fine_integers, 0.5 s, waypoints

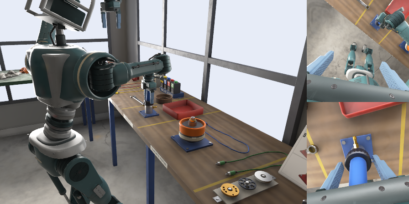R 537 -27 96, 0 0 -100, -37 -93 0, 69. L 397 125 530, 0 0 -100, 0 -100 0, 110. Base. Camera -443 -896 568, 71 61 -35, 65 -76 0
53668,-2661,9629,-30814,5908,-64,6918,39742,12467,53026,31402,19,5,11000,0,0,0

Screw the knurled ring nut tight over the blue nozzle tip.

53713,-2642,9604,-30782,5946,-59,5418,39742,12425,52991,31405,16,7,11000,3,-23,1
